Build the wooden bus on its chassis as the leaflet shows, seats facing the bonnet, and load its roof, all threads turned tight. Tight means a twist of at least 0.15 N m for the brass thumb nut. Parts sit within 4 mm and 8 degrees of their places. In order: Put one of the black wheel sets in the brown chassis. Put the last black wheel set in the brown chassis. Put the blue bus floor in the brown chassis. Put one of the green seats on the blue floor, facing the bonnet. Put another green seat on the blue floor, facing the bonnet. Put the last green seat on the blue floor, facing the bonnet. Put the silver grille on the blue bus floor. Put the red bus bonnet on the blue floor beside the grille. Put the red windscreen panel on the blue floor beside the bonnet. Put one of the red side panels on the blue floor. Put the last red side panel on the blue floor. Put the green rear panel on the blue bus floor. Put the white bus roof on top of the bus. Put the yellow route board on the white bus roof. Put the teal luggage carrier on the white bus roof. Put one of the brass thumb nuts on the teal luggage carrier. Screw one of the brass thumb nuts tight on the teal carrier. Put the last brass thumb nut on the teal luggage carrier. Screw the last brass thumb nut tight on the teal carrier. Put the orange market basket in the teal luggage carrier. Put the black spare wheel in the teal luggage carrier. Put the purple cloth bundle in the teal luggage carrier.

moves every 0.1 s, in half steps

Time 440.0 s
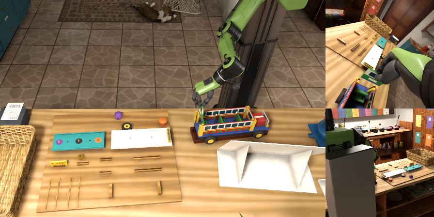C546 R555738491496600499401496488000t516536624i524551626m507552626r490543556e590696569

R500530500e500536500
hold
hold
R502498501
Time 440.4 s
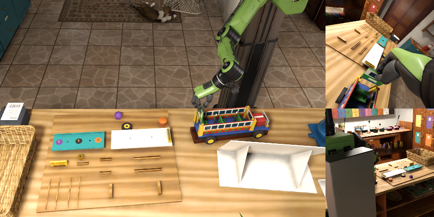C546 R555741491496600499401496488000t516536624i524551626m507552626r490543556e589700569

hold
hold
R501494498
R503486500
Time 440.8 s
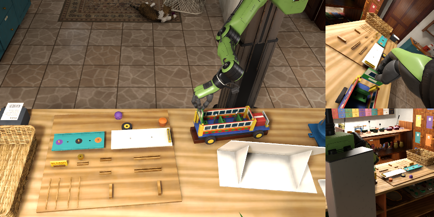C546 R555741491496600499401496488000t516536624i524551626m507552626r490543556e589700569

R502482501499500502500
R502482501
hold
hold
